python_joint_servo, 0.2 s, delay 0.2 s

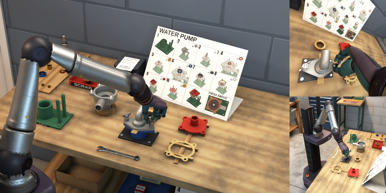R joints -11 29 -41 97 52 35 -46, 584 -145 95, -2 7 -100, 98 -19 -4, 16, tips 15 31 125, 23 62 126, 6 62 126, -10 41 66, -21 40 59. Torso joints 599. Base. Camera -594 -1039 1187, 65 51 -56, 63 -78 2
arm.servo_j([-0.187, 0.503, -0.713, 1.698, 0.911, 0.608, -0.800])
arm.gripper.move(0.016)
arm.move_thumb(0.015, 0.031, 0.125)
arm.move_index(0.023, 0.062, 0.126)
arm.move_middle(0.006, 0.062, 0.126)
arm.move_ring(-0.010, 0.041, 0.066)
arm.move_little(-0.021, 0.040, 0.059)
torso.move(0.599)
base.move(0.000, 0.000, 0.000)

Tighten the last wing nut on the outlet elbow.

arm.servo_j([0.089, 0.521, -0.492, 1.591, 0.998, 0.877, -1.354])
arm.gripper.move(0.077)
arm.move_thumb(0.017, -0.001, 0.123)
arm.move_index(0.023, 0.089, 0.126)
arm.move_middle(0.006, 0.091, 0.125)
arm.move_ring(-0.010, 0.041, 0.065)
arm.move_little(-0.022, 0.040, 0.059)
